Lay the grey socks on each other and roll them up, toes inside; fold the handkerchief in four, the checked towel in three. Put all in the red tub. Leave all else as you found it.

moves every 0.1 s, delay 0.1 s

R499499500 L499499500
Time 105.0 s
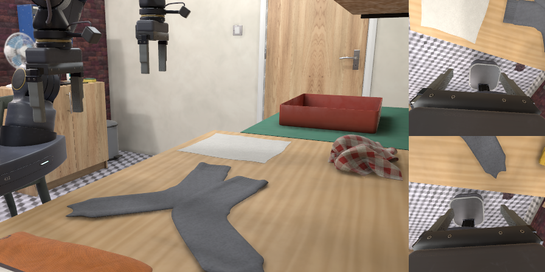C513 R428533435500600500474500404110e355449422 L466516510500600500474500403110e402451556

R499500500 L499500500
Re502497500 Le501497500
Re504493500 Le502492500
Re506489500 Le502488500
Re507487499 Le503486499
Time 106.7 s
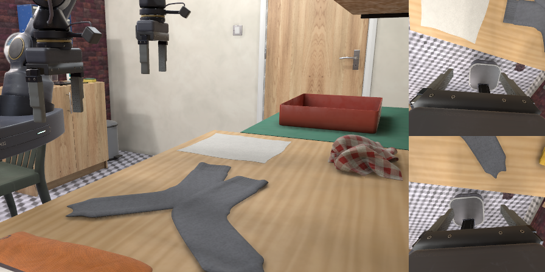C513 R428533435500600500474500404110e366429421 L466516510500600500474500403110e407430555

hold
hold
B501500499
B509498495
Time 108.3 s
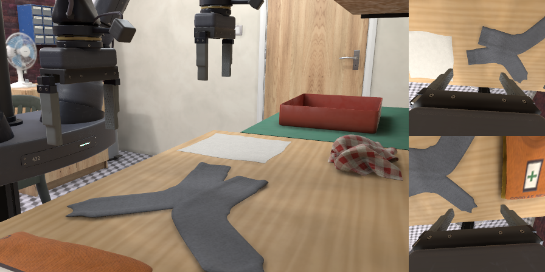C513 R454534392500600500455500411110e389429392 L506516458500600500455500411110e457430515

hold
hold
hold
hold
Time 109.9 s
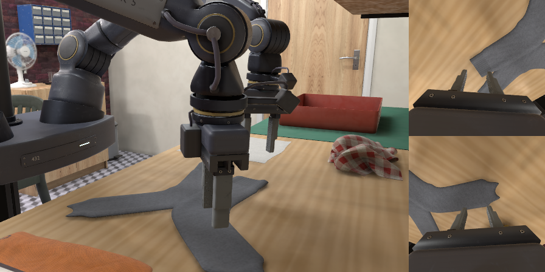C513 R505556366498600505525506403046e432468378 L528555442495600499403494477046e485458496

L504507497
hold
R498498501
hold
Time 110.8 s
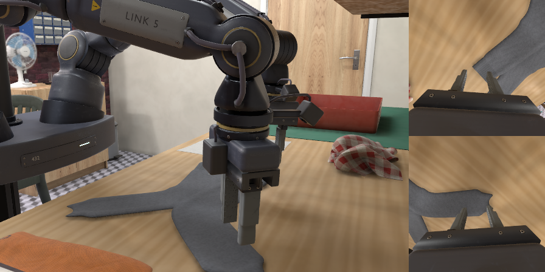C513 R510559363498600506532506405046e438479379 L531559440494600499401494485046e488464494

hold
R498510496 L496510501
R497520492500501500500 L494521502500499500500
R498525493 L495525501
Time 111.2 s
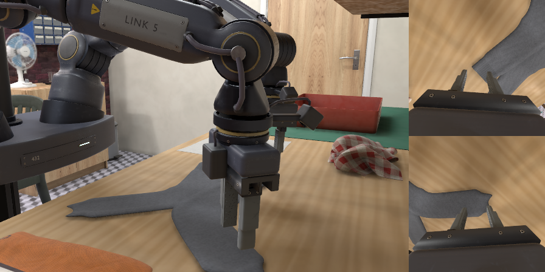C513 R510561362498600506531506405046e438480379 L530561440494600499401494485046e488464494

R499520498 L497521501
R498513500 L498513501
hold
R499499501
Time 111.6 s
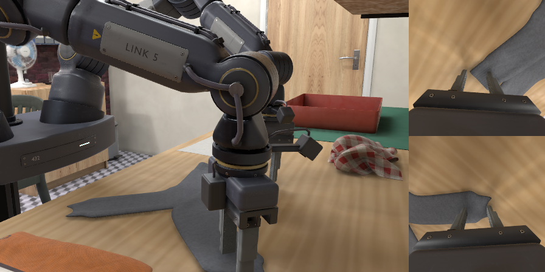C513 R510569361498600506531506405046e439485378 L529569440494600499401494484046e490468492

hold
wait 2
R499500500 L499500500
R499502500 L499502501
R499503501 L499504501
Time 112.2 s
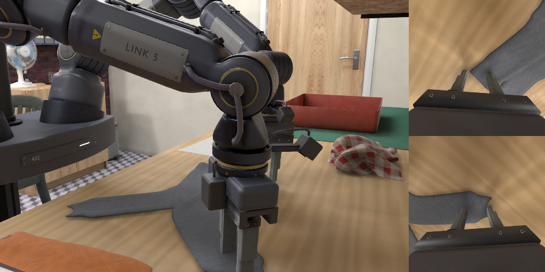C513 R510569361498600506531506405046e439485378 L529569440494600499401494484046e490468492

R498504501 L500504501
R498504501 L500503500
R499504500 L499503500
R499499500 L499499500
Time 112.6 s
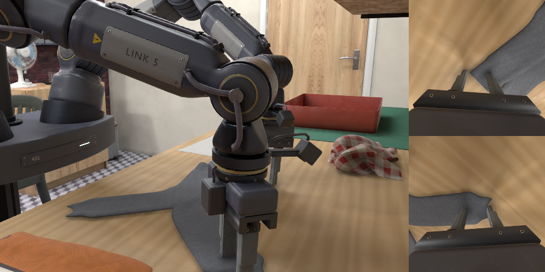C513 R510570361498600506531506405046e439486378 L529571441494600499401494484046e490469492

hold
hold
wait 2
L499499501
hold
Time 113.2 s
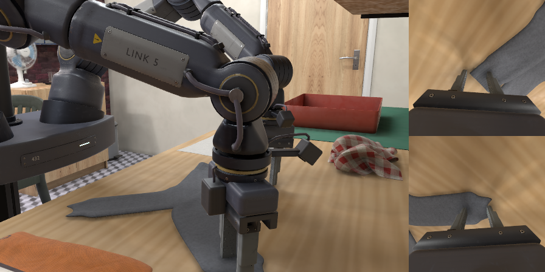C513 R510570361498600506531506405046e439486378 L529570441494600499401494484046e490469492

R499501501 L499500501
R498503501500500500484 L499501500500500500483
R498503503 L496502500
R497503505500500500490 L494501499500500500467
R496503507500500500490 L492501499500500501500
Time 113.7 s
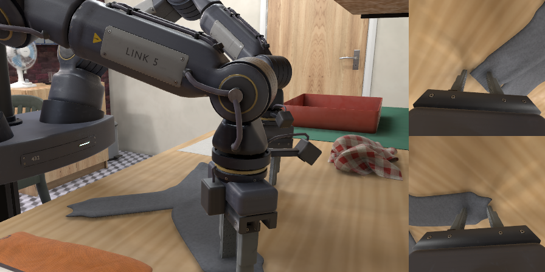C513 R510570361498600505531506405046e439486378 L529571441495600499401495484039e490469492

R496503508500500500490 L492501499500500501490
R496503508501500500490 L494501500500500500492
R497503508501500500490 L494501500500500500494
R497502506501500500490 L495501500500500500493
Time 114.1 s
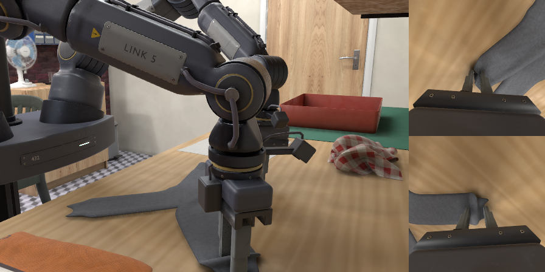C513 R509571363499600505531505405030e439483378 L526571440494600499401494484021e489468492

L496500500500500500490
R499502502501500500490 L498500501500500500495
R499501502501500501490
R498499503500500500490 L498497500
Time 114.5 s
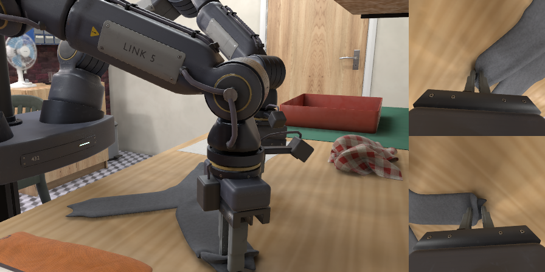C513 R508571364499600505530505405020e438482378 L525571440494600499401494484008e489467492

R498496504500500500500 L497495500
R498493504 L496493500
R499492503500500500495 L497492500
R499495502500500500495
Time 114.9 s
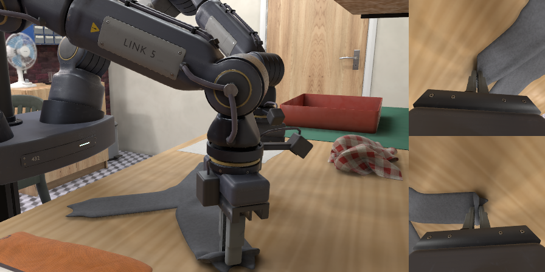C513 R508569365498600505530506405004e438481378 L524569440494600499401494484003e488466492

hold
R499499501
hold
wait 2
R492479505500490499500 L499479502499508499500
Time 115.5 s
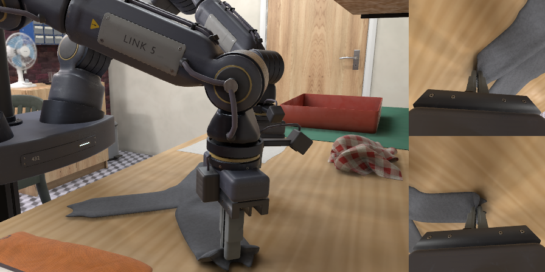C513 R508568365498600505530506405004e438480379 L524568440494600499401494484003e488465492

R484460510500480498500 L499459503499516498500
R479449513499475497500 L499449504498520498500
R478454514499473497500 L499454503499521498500
R478459514499471498500 L500460504499523498500
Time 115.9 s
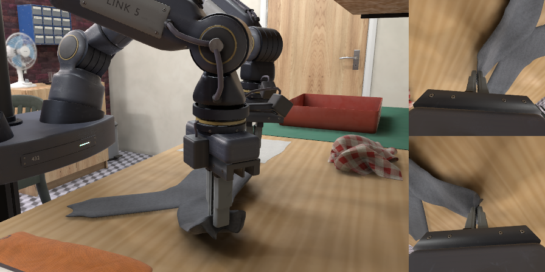C513 R503556369500600505551504414004e431468378 L524555440496600498400496502003e485458497

R476468515499470498500 L499468503499524498500
R476477515499470498500 L500477504499524498500
R476482515499469498500 L500482504499524497500
R477487514499470498500 L499487504499524497500
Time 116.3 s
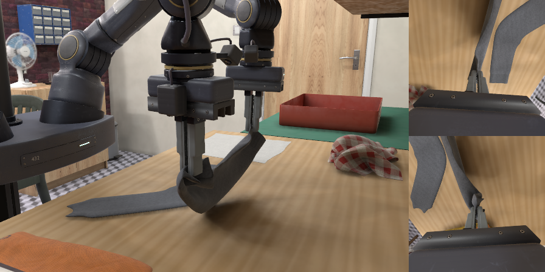C513 R494541375502600503583500444004e419454377 L524541442498600498407499536003e482453502

R477489515499470498500 L500489504499524497500
R476491515498469498500 L500491504499524498500
R476492515498469498500 L499492504499524498500
R476493515499469498500 L499494504499524497500
